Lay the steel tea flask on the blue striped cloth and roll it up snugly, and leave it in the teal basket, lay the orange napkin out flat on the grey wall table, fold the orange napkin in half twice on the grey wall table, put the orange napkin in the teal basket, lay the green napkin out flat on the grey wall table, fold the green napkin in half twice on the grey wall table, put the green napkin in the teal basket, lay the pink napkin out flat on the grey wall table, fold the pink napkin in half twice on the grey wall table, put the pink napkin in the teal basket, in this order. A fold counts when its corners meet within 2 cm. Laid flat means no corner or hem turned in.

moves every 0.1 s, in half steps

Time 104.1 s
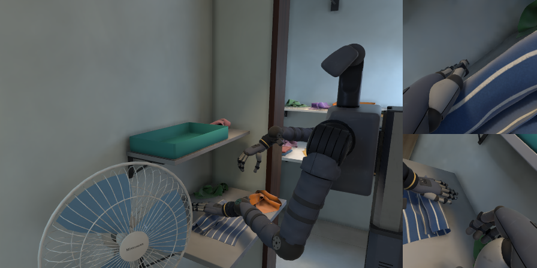C512 R558616593482598496404482479052t514514624i521580625m504580625r488581622l472583609e664580627 L506665556461588526574547452028t553396574i526359600m505346602r483358601l460378586e567630455

L510508491t500499500
L510506491t499499500
L510506491
L510506491
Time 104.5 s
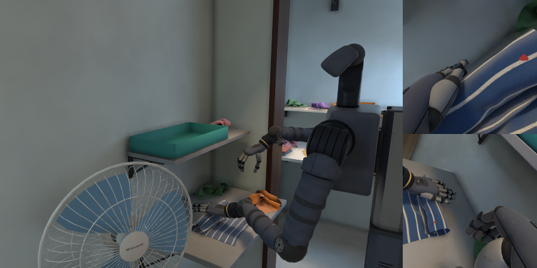C512 R558616593482598496404482479052t514514624i521580625m504580625r488581622l472583609e664580627 L508665555461588526574547452027t552395574i526359600m505346602r483358601l460378586e569630453

L512506492t499501501
L512506492
L511506489
L511506489t498500501
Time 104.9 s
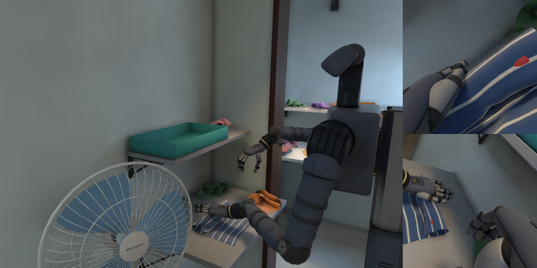C512 R558616593482598496404482479052t514514624i521580625m504580625r488581622l472583609e664580627 L511665553461588526574547452027t551395574i526359600m505346602r483358601l460378586e571631451

L510506491t499500501
L510508491
L513508490t499500501r500501500
L513508490r499497496
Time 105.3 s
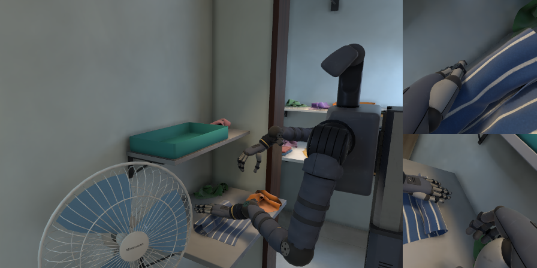C512 R558616593482598496404482479052t514514624i521580625m504580625r488581622l472583609e664580627 L513665552461588526574547452026t549394574i526359600m505346602r483360603l460378586e573631450

L511508489
L511508489
L511508489
L511508489r500497496
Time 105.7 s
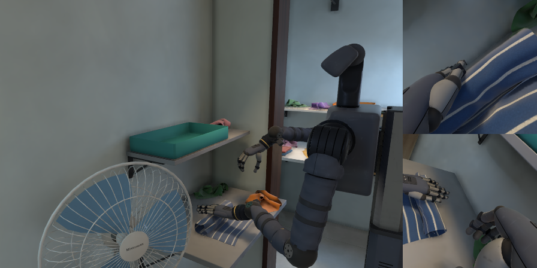C512 R558616593482598496404482479052t514514624i521580625m504580625r488581622l472583609e664580627 L516665550461588526574547452026t549394573i526359600m505346602r482358601l460378586e575631448

L508508490t499501502
L505510493
Lt499501503
hold
hold
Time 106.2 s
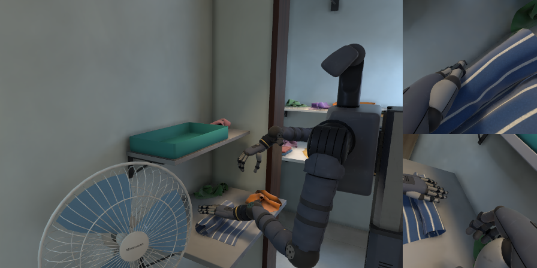C512 R558616593482598496404482479052t514514624i521580625m504580625r488581622l472583609e664580627 L517665550461588526574547452026t549394574i526359600m505346602r483358601l460378586e576631447

Lt500502503
Lt502502503
hold
Lt502503502
Lt499502502
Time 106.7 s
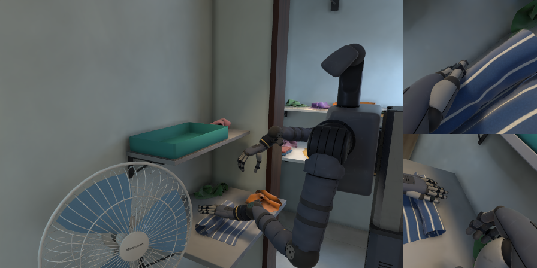C512 R558616593482598496404482479052t514514624i521580625m504580625r488581622l472583609e664580627 L517665549461588527574547452027t551395574i526359600m505346602r483358601l460378586e576631447

Lt502502502
hold
Lt503502502
L503510497
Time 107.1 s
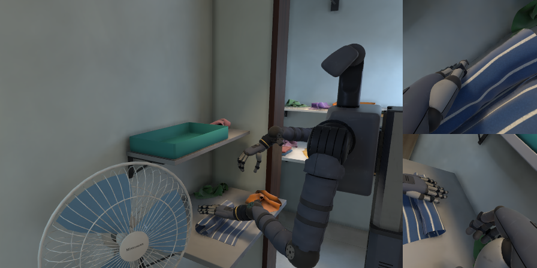C512 R558616593482598496404482479052t514514624i521580625m504580625r488581622l472583609e664580627 L517665549461588527574547452028t552395574i526359600m505346602r483358601l460378586e576631447

L507508492t500502502
L510508491t499501502
L512508492
L512508492t500501502
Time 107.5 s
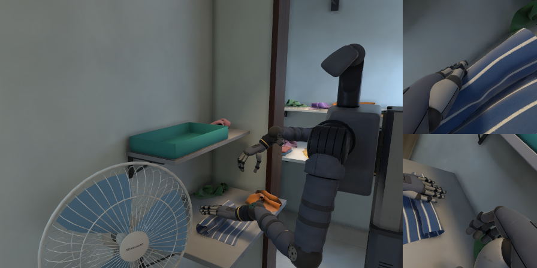C512 R558616593482598496404482479052t514514624i521580625m504580625r488581622l472583609e664580627 L519665548461588527574547452028t550395575i526359600m505346602r483358601l460378586e577631445

L510508491
L511508489
L511508489
L510506491
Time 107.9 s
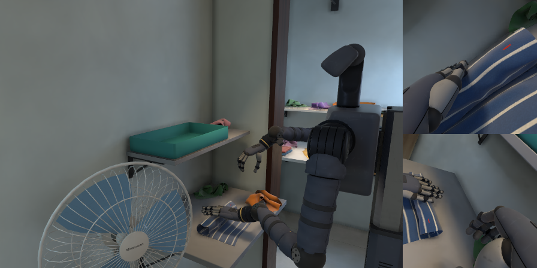C512 R558616593482598496404482479052t514514624i521580625m504580625r488581622l472583609e664580627 L522665546461588527574547452028t551395575i526358600m505346602r483358601l460378586e579631443

L510508491
L510508491t500501501
L511508489
L511506489i500499499
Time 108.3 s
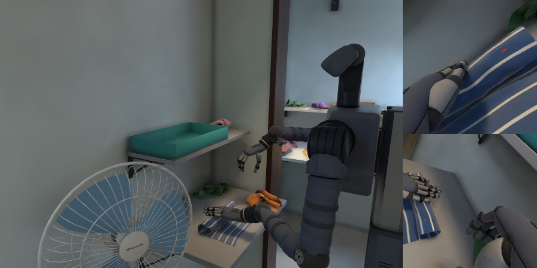C512 R558616593482598496404482479052t514514624i521580625m504580625r488581622l472583609e664580627 L524665545461588527574547452028t551395574i526358599m505346602r483358601l460378586e581631442

L510506491t499500502
L510508491t498500502i500499498
L510506491
L510506491t499501502
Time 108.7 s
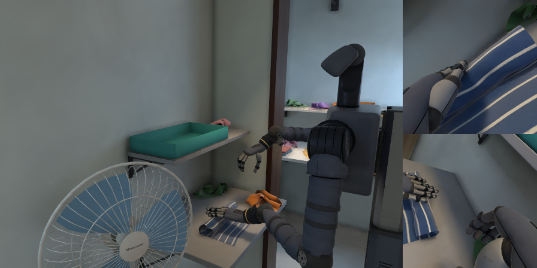C512 R558616593482598496404482479052t514514624i521580625m504580625r488581622l472583609e664580627 L526665543461588526574547452027t550394574i526359601m505346602r483358601l460378586e583631440

L510506491t501502502i500499499
L510506491i500499498
L510506491i500498497
L510508491t500501502
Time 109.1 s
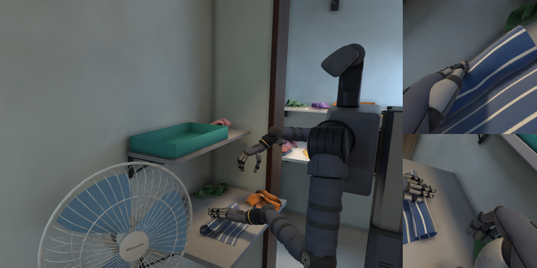C512 R558616593482598496404482479052t514514624i521580625m504580625r488581622l472583609e664580627 L529665542461588526574547452028t551395575i526359600m505346602r483358601l460378586e585631438

L513508490t499500501
L513508490i501498497
L510506491t500500501i501498496r500497495
L510506491t501500500i501498495r500500499
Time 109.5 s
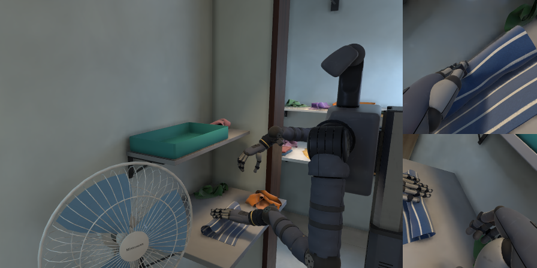C512 R558616593482598496404482479052t514514624i521580625m504580625r488581622l472583609e664580627 L531665540460588526574548452028t551395575i527357598m505346602r483357601l460378586e587631436

L510508491r500500498
L512506492i500498496r499496494
L512506492t503500499i500499500r499496493
L512506492t504501499i499502504r499497494
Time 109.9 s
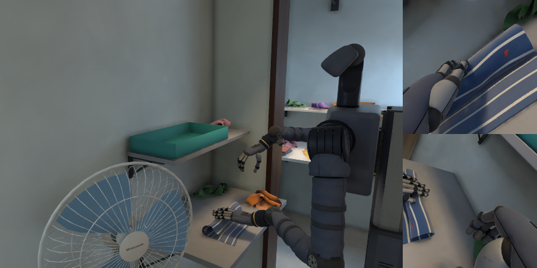C512 R558616593482598496404482479052t514514624i521580625m504580625r488581622l472583609e664580627 L534666538460588526574547452030t553395575i527355595m505346602r483355597l460377584e589631435

L512504492i500502503r499499496
L512504492i500501501r499498494
L510504491r499500498
L510504491r500501502l499502502
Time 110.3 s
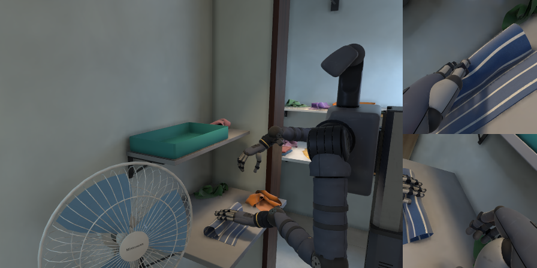C512 R558616593482598496404482479052t514514624i521580625m504580625r488581622l472583609e664580627 L536666537460588526574547452030t555396574i527357597m505346602r482353593l461376583e591630433

L512506492r500500501l499502503
L512506492r501501503
L512504492m500501500l500503504
L512506492m500501500
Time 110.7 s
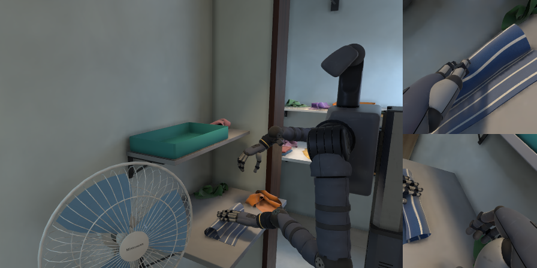C512 R558616593482598496404482479052t514514624i521580625m504580625r488581622l472583609e664580627 L538666535460588526574548452030t555396574i527356596m505346601r482354597l460376585e593630432

L512508492m500501499r500501501
L512508492m500501499
L512508492499500497500m499501499l500502502
L508508495m499503501l500501501
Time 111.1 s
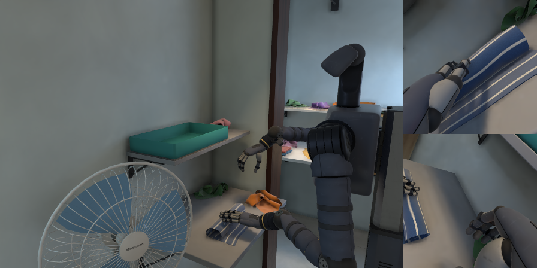C512 R558616593482598496404482479052t514514624i521580625m504580625r488581622l472583609e664580627 L541666534459588526573548452031t555396574i527356595m504346601r482355597l460378586e595629430

Li500501502m499500497l500501501
Li500502503m500499496l500501501
Lm500499498
Lm500502503r500501502
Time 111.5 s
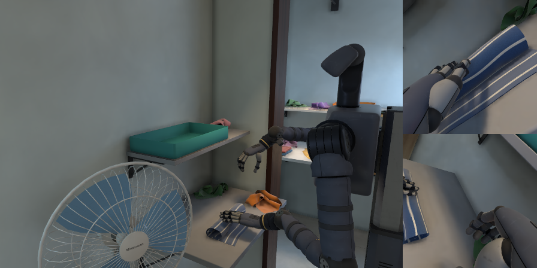C512 R558616593482598496404482479052t514514624i521580625m504580625r488581622l472583609e664580627 L541666534459588526573548452031t555396574i527354595m504346599r482354596l460377586e595629430

Li500504504m500502504r500502502l500501501
Lm501502504
Li500505505m501500501
L501506498m500499499
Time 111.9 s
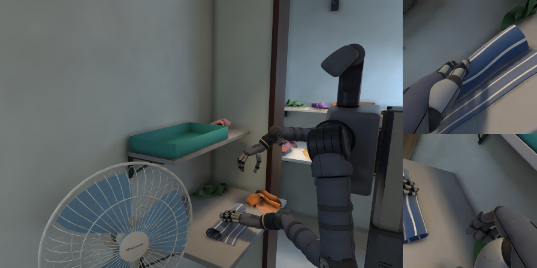C512 R558616593482598496404482479052t514514624i521580625m504580625r488581622l472583609e664580627 L541666534459588526573548452030t555396574i527355595m505348603r482355597l460378586e595629430

Lm500499499
Li499505505l500501500
Li499505506r500501502
hold
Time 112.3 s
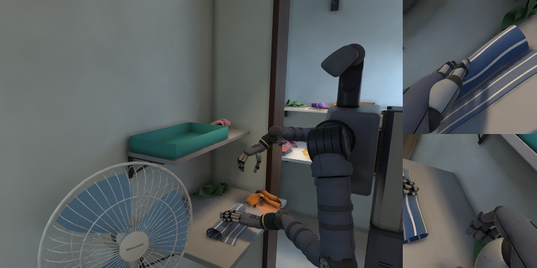C512 R558616593482598496404482479052t514514624i521580625m504580625r488581622l472583609e664580627 L541666534459588526573548452030t555396574i527356595m504347602r482355597l460378585e595629430

hold
Lr500502502l500501501
Li499506507
L500498500500500500500r500502502l501501502
L500492500499500497500
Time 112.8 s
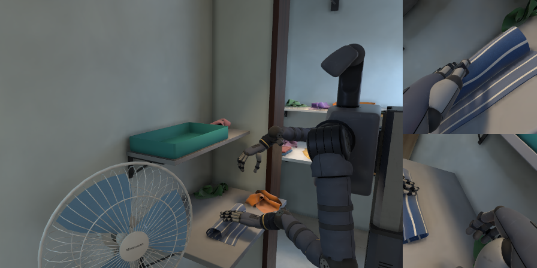C512 R558616593482598496404482479052t514514624i521580625m504580625r488581622l472583609e664580627 L541665534459587527573549452029t555396574i526358598m504347602r482356599l461379587e595629429

L497486501498498495500r500500499l500499500
L492474505498498495500r500499499l499498498
L482466512i500501501
L470472521i501497496r500499499
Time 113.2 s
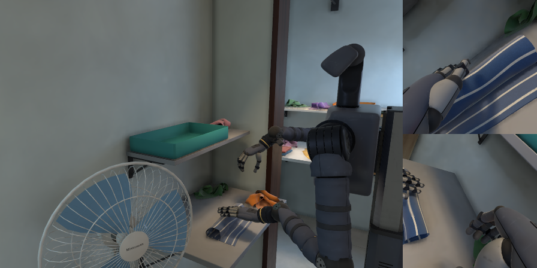C512 R558616593482598496404482479052t514514624i521580625m504580625r488581622l472583609e664580627 L538660535461589525575546452027t555396574i526361602m504347602r482355598l460377585e593630431

L463482524i501496495
L460492525
L458498525i500498498
L460502525e464504527
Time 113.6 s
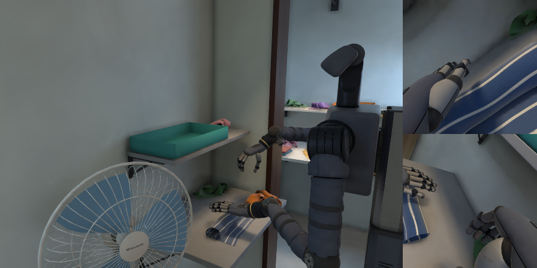C512 R558616593482598496404482479052t514514624i521580625m504580625r488581622l472583609e664580627 L529658541461589525575546452029t555396574i527357597m504347602r482355597l460377585e587631438

L462506526
L463514522
L471520519
L483522511
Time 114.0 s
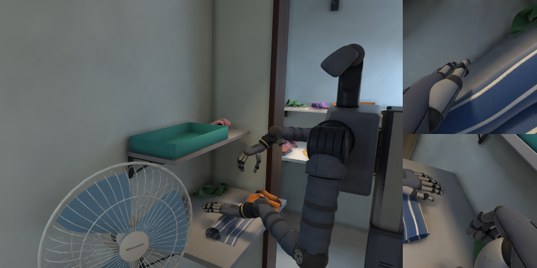C512 R558616593482598496404482479052t514514624i521580625m504580625r488581622l472583609e664580627 L522662546461589525575546452029t555396574i527357597m504347602r482355597l460377585e581632443

L495520502500500500500
hold
hold
L500500500
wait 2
L500502500
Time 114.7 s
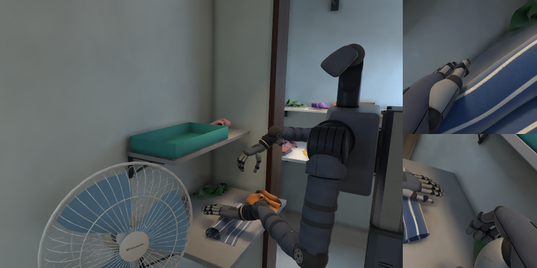C512 R558616593482598496404482479052t514514624i521580625m504580625r488581622l472583609e664580627 L522664546461589525575546452029t555396574i527357597m504347602r482355597l460377585e581632444

L500504500
L500504500
hold
L500504500
